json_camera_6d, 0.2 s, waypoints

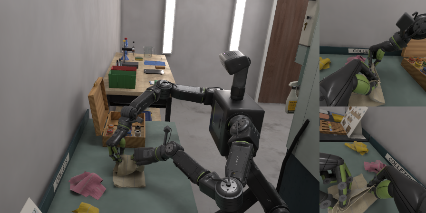R -185 243 1332, 15 98 13, -73 19 -66, 0, tips 12 40 125, 24 49 125, 5 50 126, -10 43 56, -22 42 51. L -97 234 1326, -29 40 87, 96 11 27, 0, tips 14 -38 124, 23 -50 125, 5 -51 125, -10 -42 56, -22 -42 51. Base. Camera 792, 7 -94 -35
{"right": {"position": [-0.185, 0.243, 1.332], "rotation": [0.669, -0.003, -0.743, -0.728, 0.194, -0.657], "gripper": 0.000, "thumb": [0.012, 0.040, 0.125], "index": [0.024, 0.049, 0.125], "middle": [0.005, 0.050, 0.126], "ring": [-0.010, 0.043, 0.056], "little": [-0.022, 0.042, 0.051]}, "left": {"position": [-0.097, 0.234, 1.326], "rotation": [-0.015, -0.909, 0.415, 0.957, 0.107, 0.268], "gripper": 0.000, "thumb": [0.014, -0.038, 0.124], "index": [0.023, -0.050, 0.125], "middle": [0.005, -0.051, 0.125], "ring": [-0.010, -0.042, 0.056], "little": [-0.022, -0.042, 0.051]}, "base": [0.000, 0.000, 0.000]}

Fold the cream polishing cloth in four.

{"right": {"position": [-0.186, 0.247, 1.330], "rotation": [0.677, -0.003, -0.736, -0.722, 0.190, -0.665], "gripper": 0.000, "thumb": [0.019, 0.076, 0.107], "index": [0.018, 0.032, 0.117], "middle": [0.005, 0.034, 0.116], "ring": [-0.010, 0.043, 0.056], "little": [-0.021, 0.042, 0.051]}, "left": {"position": [-0.097, 0.238, 1.324], "rotation": [-0.011, -0.915, 0.404, 0.957, 0.108, 0.271], "gripper": 0.000, "thumb": [0.019, -0.069, 0.109], "index": [0.019, -0.033, 0.117], "middle": [0.005, -0.037, 0.117], "ring": [-0.011, -0.043, 0.056], "little": [-0.021, -0.042, 0.051]}, "base": [0.000, 0.000, 0.000]}
